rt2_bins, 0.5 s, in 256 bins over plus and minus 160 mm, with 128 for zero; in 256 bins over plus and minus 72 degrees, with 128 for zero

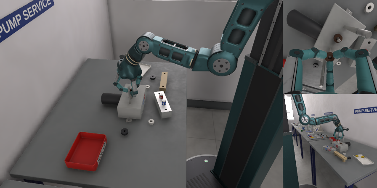R 366 -278 93, 0 0 -100, -82 57 0, 18, tips 0 -17 135, 15 9 136, -15 9 136. Base. Camera 643 434 687, -33 -71 -62, -90 44 -3

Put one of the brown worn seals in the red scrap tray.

0 125 136 165 128 128 135 249 128 122 133 135 131 136 122 131 136 128 128 128
